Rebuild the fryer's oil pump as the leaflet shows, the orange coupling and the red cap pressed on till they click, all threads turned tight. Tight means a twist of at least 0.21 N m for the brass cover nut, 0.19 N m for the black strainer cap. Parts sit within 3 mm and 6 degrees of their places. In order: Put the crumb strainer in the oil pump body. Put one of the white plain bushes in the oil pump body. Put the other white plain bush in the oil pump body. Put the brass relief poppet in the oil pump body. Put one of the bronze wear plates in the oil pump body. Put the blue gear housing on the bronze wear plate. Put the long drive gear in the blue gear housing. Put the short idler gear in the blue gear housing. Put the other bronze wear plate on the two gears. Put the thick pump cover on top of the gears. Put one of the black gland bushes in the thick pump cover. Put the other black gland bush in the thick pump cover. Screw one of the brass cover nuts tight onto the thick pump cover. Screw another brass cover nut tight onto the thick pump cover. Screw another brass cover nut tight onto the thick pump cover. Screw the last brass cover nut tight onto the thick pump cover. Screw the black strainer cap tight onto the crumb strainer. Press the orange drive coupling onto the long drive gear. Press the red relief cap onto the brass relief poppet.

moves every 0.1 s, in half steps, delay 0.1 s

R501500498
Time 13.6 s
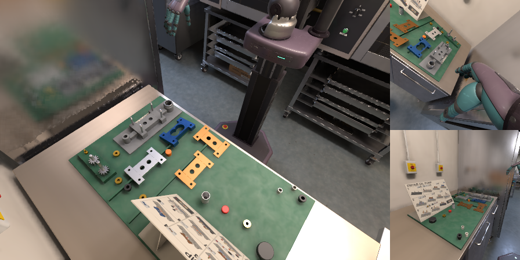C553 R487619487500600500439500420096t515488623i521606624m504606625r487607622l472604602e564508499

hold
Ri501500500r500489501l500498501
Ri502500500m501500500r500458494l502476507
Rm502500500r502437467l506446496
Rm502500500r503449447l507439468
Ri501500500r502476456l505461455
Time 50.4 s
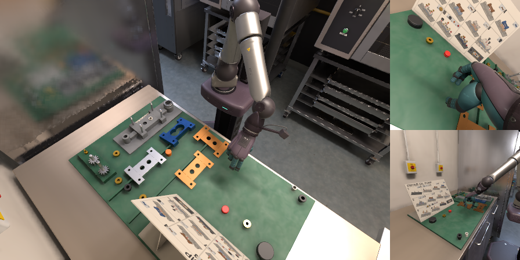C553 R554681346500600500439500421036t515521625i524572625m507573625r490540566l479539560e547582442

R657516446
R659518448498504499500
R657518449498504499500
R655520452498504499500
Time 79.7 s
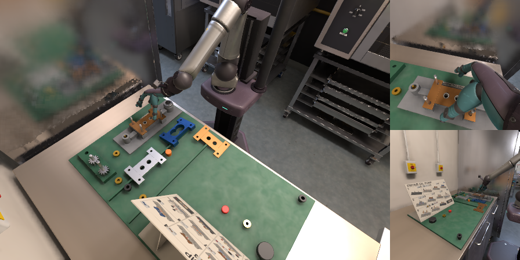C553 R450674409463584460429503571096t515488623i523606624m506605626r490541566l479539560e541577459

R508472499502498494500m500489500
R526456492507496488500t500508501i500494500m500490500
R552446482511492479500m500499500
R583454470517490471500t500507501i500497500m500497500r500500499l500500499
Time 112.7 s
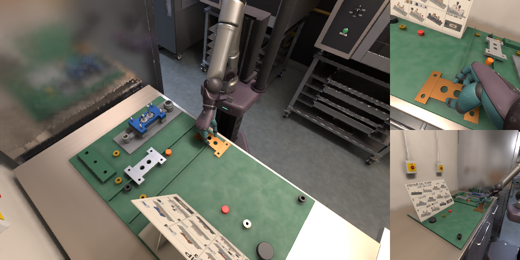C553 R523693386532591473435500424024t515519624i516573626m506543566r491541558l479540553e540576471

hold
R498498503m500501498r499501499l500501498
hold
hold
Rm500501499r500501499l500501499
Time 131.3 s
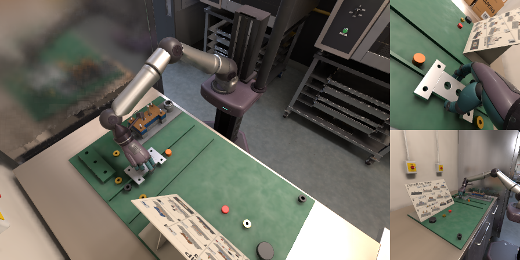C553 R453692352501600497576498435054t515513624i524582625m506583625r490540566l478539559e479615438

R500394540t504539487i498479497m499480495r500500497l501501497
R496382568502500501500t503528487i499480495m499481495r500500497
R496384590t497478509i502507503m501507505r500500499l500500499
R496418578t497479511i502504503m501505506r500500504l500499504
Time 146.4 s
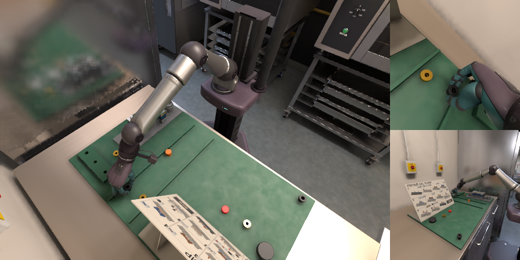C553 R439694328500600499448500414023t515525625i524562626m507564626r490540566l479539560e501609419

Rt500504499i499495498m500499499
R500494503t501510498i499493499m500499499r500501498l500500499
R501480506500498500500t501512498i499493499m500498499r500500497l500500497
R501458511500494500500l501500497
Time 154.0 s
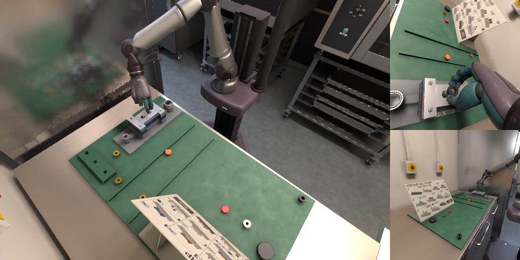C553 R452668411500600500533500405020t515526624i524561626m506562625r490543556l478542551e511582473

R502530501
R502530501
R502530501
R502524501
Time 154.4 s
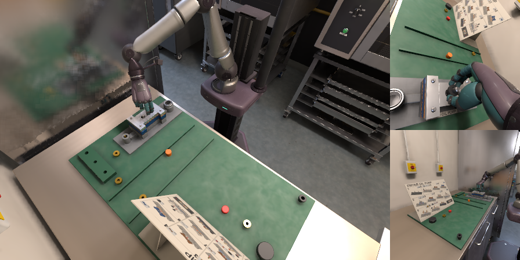C553 R452673411500600500533500405020t515526624i524560626m506562625r490543556l478542551e509583473

R502518501
hold
hold
hold
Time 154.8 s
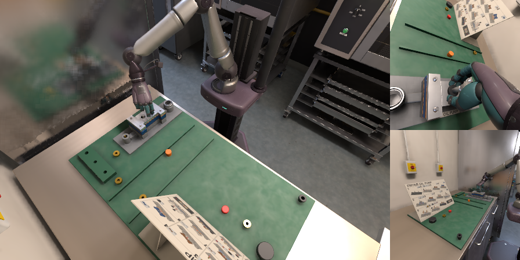C553 R452675411500600500533500405020t515526625i524560626m506562625r490543556l478542551e508583473

Rt501507499i499496499m500498499
R503500500t500501500i500500501m500499500
Rt500498500i500502500m500502500
R503496502t500496500i500505500m500505500
R508478503t501491499i501515499m500512500r500499502l500499501
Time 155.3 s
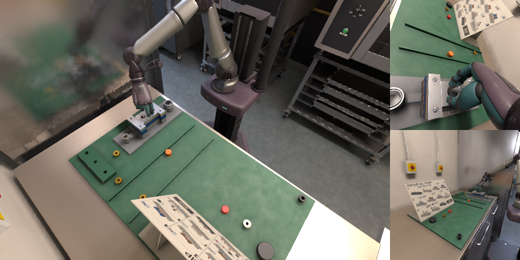C553 R452675411500600500533500405023t514523625i524560626m506563625r490543556l478542551e508583473

R518460506t501488499i501520498m500513500r500497503l501497503
R555458507t501495499i499513499r500498506l501498505
R595472507500502500500i499505500r500499504
R632488498500504500500t500503500i499499501r500500503l500500502
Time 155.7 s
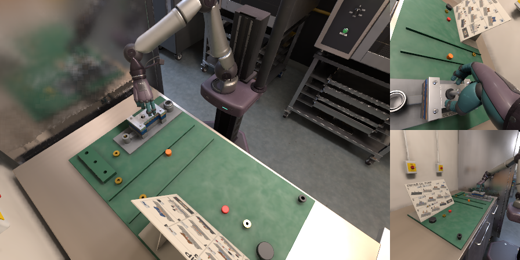C553 R457670411500600500533500405048t515514624i524579625m506576625r490540560l479539555e517580474

R649500486r500500502l500500502
R656506471500504500500
R656510461501504498500r500500502
R655510452501504498500r500500502l500500502
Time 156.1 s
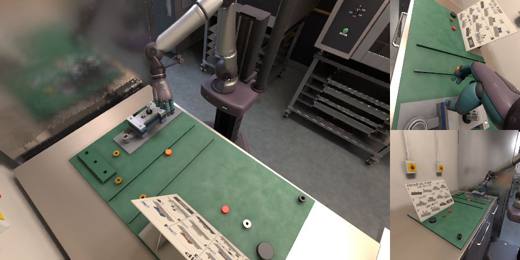C553 R480670409499600500530500405046t515517624i524577626m506577625r490541563l478539557e538576472

R653512446500504500500
R649512440500504500500r500500502
R647512436498506499500l501500501
R645510432
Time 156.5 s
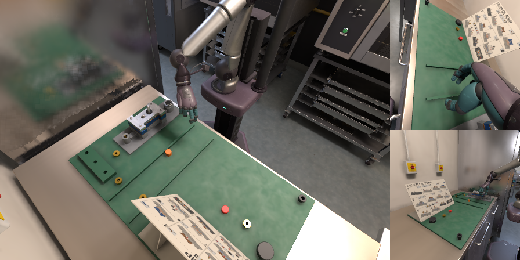C553 R505672399499600500528501404046t515517624i524577626m506577625r490540565l478539559e554577474

R644510427498504499500e552510517
R642510423498504499500
R639512420500504500500
R637512416500504500500
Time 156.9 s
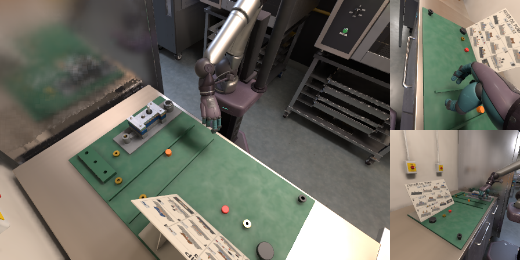C553 R528674387500600500526501403046t515517624i524577626m506577625r490541566l479539559e560578476

R630512418498504499500
R606506430
R579502447497504498500
R557496458
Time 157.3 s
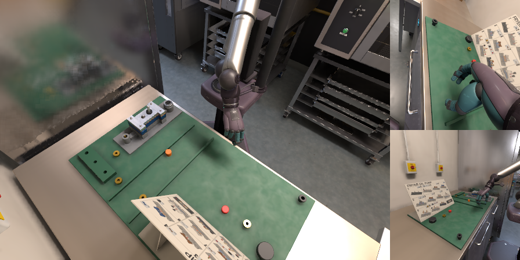C553 R548676376499600502524502403046t515517624i524577626m506577625r490541566l479539559e549576473

R546496462
R545498464
R544502466
R553506460497502500500e460508444
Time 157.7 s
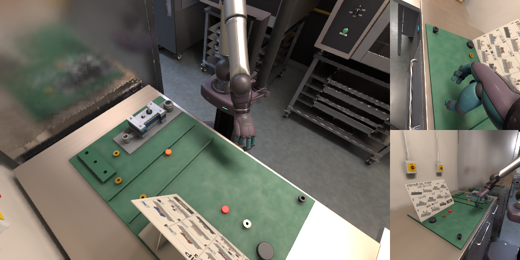C553 R556676370500600501523501403046t515517624i524577626m506577625r490541566l479539559e534577468

R565506451e465512428
R575508442497504500500e473516414
R586510430
R596510420500504500500
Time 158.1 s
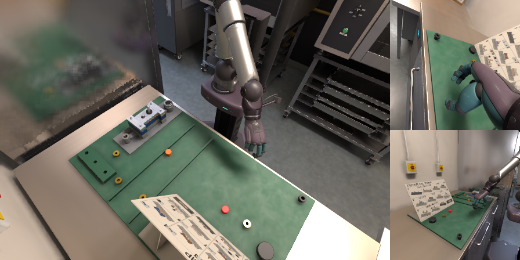C553 R567677361500600500522500402046t515517624i524577626m506577625r490541566l479539559e530579455

R606512410500504500500
R613514402
R616516395497506500500
R614518391
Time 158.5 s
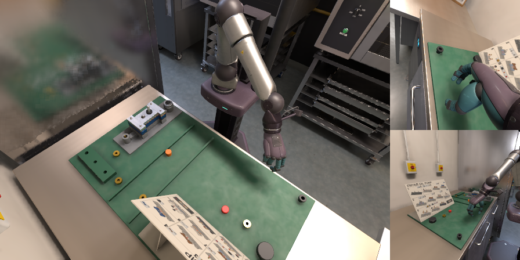C553 R584680346500600501520501402046t515517624i524577626m506577625r490541566l479539559e534585435

R611520388497506500500
R601524388e559578384
R585526399497504500500e553578397
R565528419e545570418
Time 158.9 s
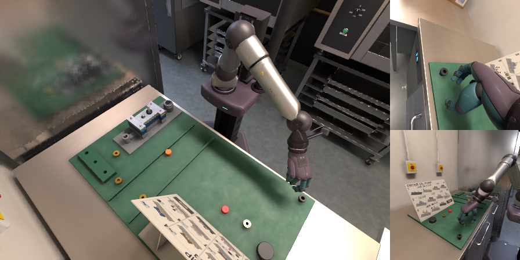C553 R601683328500600500517501401046t515517624i524577626m506577625r490541566l479539559e543597416

R541524443e534552446
hold
hold
hold
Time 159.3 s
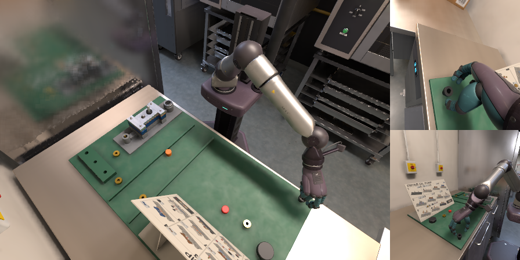C553 R608687319499600500516500401046t515517624i524577626m506577625r490541566l479539559e548603409

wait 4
R500496503
hold
hold
R495514504501500498500t500504500i500495500m500496500
R491532506
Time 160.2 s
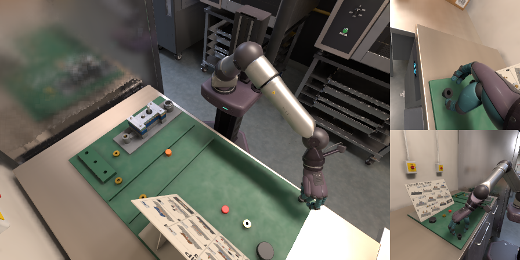C553 R608687319500600500516500401044t515517624i524576626m506576625r490541566l479539559e548603409

R491542506503502500500t500504501i500494500m500496501
R495536504t500503500i500494500m500496500
R498522503t500504500i500494500m500495500
Rt500504500i500494500m500494500
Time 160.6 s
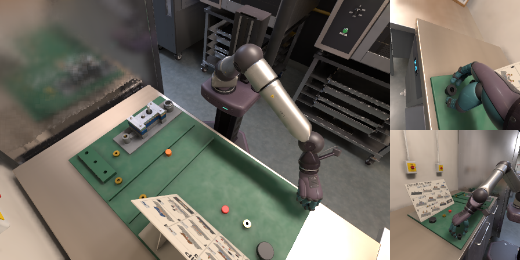C553 R607693319500600501515501401032t515522624i524568626m506570625r490541566l479539559e548604408

Rt500504500i500494500m501495500
R500500503t500504500i500494500m501495500
Rt500504500i500494500m500495500
Rt500499500i500499500m500495500
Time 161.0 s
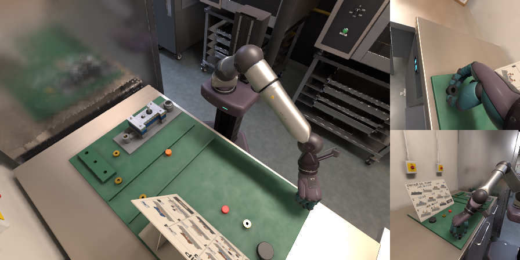C553 R607694319500600501515501401023t515525625i524563626m507564626r490541566l479539559e548605408

Rt500499500m500494500
R498496503t500505499i499495499m500499499
R491484508t501511498i499493498m500498498r500500498l500500498
R478470516t500510498i499495498m500500498r500500497
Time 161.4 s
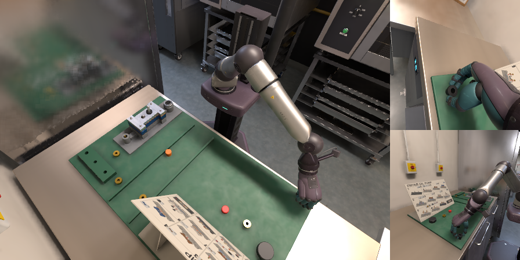C553 R607694319500600501515501401022t515525624i524561626m507562625r490541565l479539559e548604408

R448458531t501510498i499495498m500498499l501500497
R419452546r500500497
R391450560i499494499m499496499r499500497l501500497
R374450570
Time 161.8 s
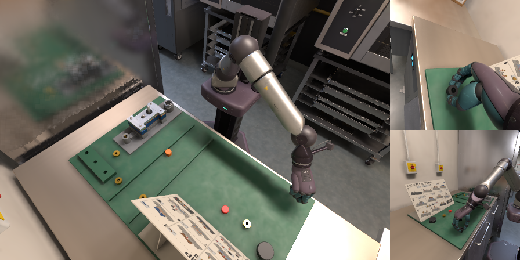C553 R596687325500600501515500401021t515526624i524562626m506563625r490540562l480539556e541596416

R367452575t502510498i499493498r500500497l500500498e421442596
R363454577500500500500t502511498l500500498e422448602
R362456578t502512497i499492497m500496498r500501497
R361456580l500501498
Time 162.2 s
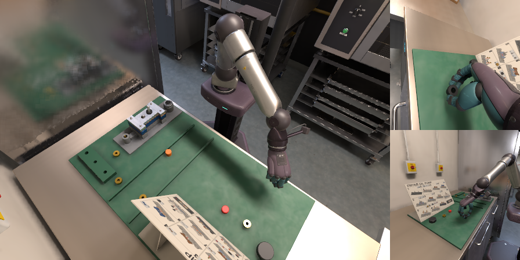C553 R574679336500600500515500401021t515526624i524561626m506562625r490540559l479539553e528587432

R361458580
R361460580
R363462577i498493498m500496499r500501499l500501499
R363462577e480480608
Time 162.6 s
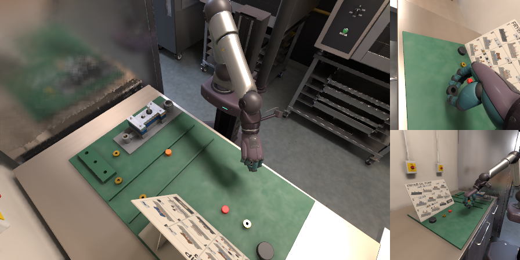C553 R551673348500600500515500401020t515526624i524561626m506562625r490541557l479540552e520582451

R363464577e505480605
R362464578i499492498r499501499l500501499e530480596
R362466578e545482582
R360466577e541488569
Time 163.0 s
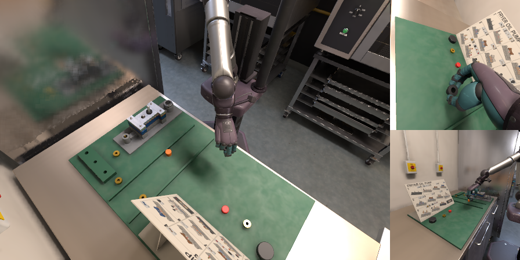C553 R529667360500600500515500401020t515527624i524562626m506562625r490542556l478542551e523579467

R359468579e523494558
R359470579
R358470580
R358472580
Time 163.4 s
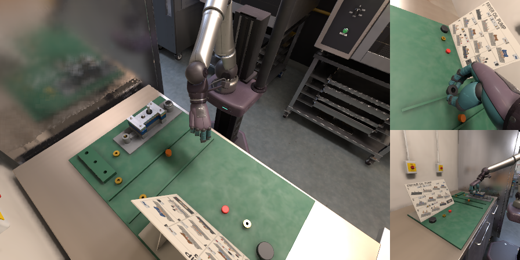C553 R506662372500600500515500401020t515527624i524562626m506562625r489543556l478542551e525578477

R357476582
R357478582
R357482582
R357486582
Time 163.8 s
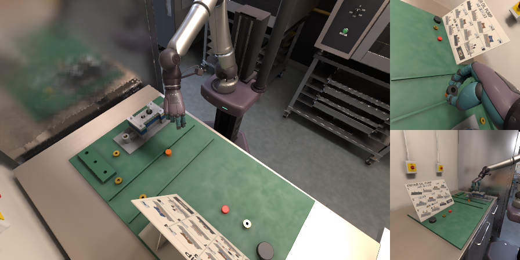C553 R483659385500600500515500401020t515527624i524562626m506562625r489543556l478542551e518581484

R357492582
R358498580
R363512577
R372526571
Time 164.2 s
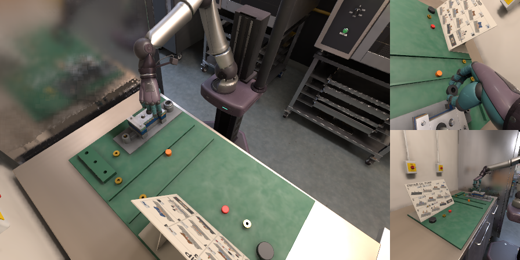C553 R460658397500600500515500401020t515527624i524562626m506562625r489543556l478542551e506586490

R401540557
R434548540
R466540522
hold
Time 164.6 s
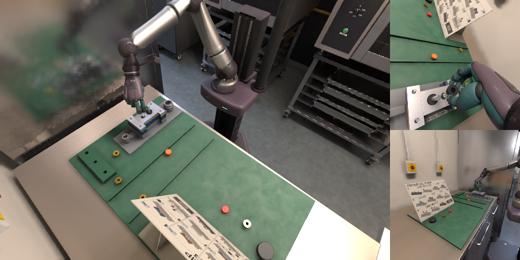C553 R446665404501600500515500401020t515527624i524562626m506562625r489543556l478542551e497592493

R496508505
hold
Ri498491497m500496499r500501500
hold
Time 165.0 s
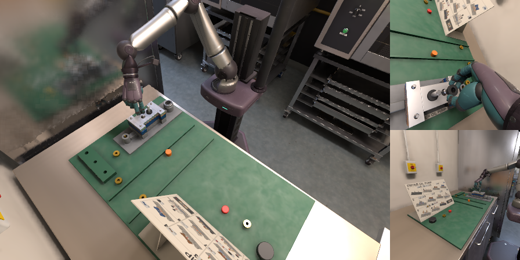C553 R445666405500600500515500401020t515527624i524561626m506562625r489543556l478542551e497592493

hold
hold
R503500500
hold
hold
R503498500
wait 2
R504502498
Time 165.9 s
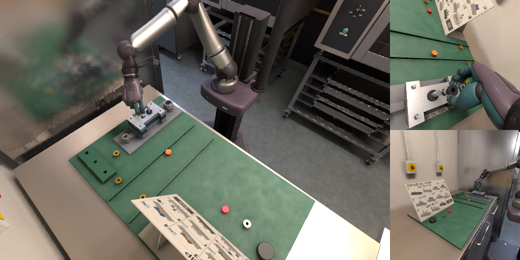C553 R445666405500600500515500401020t515526624i524561626m506562625r490543556l478542550e497592493

R506508495499498502500
R506516495
R504524498
R503528500
